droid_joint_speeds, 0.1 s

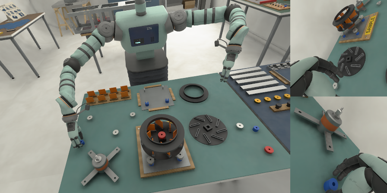R joints 55 59 -40 65 78 -59 30, 657 -410 24, 0 0 -100, 100 0 0, 28, tips 13 20 104, 20 61 105, 5 60 105. L joints 63 91 -51 105 111 -60 18, 532 332 172, 0 0 -100, -87 50 0, 40, tips 13 -13 104, 20 -66 105, 5 -65 105. Torso joints 206. Base. Camera 1098 -89 644, -74 3 -67, 13 99 -10

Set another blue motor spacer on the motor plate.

[-0.01, -0.04, -0.01, -0.06, -0.03, 0.05, -0.04, 0.75, 0.000, 0.011, 0.000, 0.000, 0.000, 0.000, 0.000, -0.011, 0.000, 0.00, 0.00, 0.00, 0.00, 0.00, 0.00, 0.00, 0.50, 0.000, 0.000, 0.000, 0.000, 0.000, 0.000, 0.000, 0.000, 0.000, 0.000, 0.000, 0.000, 0.00]
